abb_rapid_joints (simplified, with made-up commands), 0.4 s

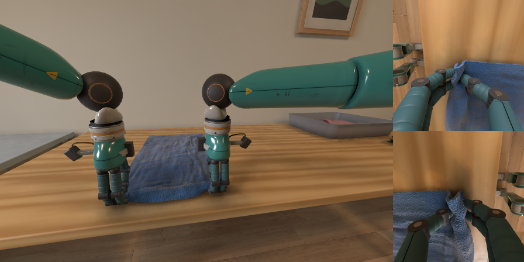R joints 76 41 -66 89 -108 86 62, 497 -106 19, 3 -1 -100, -100 0 -3, 9, tips 0 -14 146, 12 12 148, -12 13 148. L joints 98 46 -100 91 -88 63 65, 492 123 19, 2 0 -100, 100 0 2, 6, tips 0 12 146, 12 -10 147, -12 -11 148. Torso joints 466. Base. Head -9 17. Camera 199 -14 261, 94 -14 -30, -15 -99 0
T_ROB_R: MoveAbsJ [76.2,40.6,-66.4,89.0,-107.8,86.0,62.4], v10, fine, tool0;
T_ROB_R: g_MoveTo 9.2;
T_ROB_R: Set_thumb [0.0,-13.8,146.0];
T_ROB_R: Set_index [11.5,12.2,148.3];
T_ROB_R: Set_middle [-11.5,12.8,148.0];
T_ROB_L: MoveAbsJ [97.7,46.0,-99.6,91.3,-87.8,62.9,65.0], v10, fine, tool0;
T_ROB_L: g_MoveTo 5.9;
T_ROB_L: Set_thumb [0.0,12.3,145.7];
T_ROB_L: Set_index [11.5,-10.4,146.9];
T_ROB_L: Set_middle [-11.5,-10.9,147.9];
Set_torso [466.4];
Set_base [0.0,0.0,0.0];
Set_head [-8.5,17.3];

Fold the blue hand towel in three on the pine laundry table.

T_ROB_R: MoveAbsJ [76.3,40.3,-66.4,88.1,-107.7,85.9,62.0], v10, fine, tool0;
T_ROB_R: g_MoveTo 0.0;
T_ROB_R: Set_thumb [0.0,-14.1,144.9];
T_ROB_R: Set_index [11.5,7.2,146.5];
T_ROB_R: Set_middle [-11.5,2.3,146.6];
T_ROB_L: MoveAbsJ [97.6,45.7,-99.5,90.5,-87.6,63.0,64.4], v10, fine, tool0;
T_ROB_L: g_MoveTo 0.0;
T_ROB_L: Set_thumb [0.0,10.4,145.1];
T_ROB_L: Set_index [11.5,-1.2,146.5];
T_ROB_L: Set_middle [-11.5,-6.9,146.2];
Set_head [-8.4,17.4];
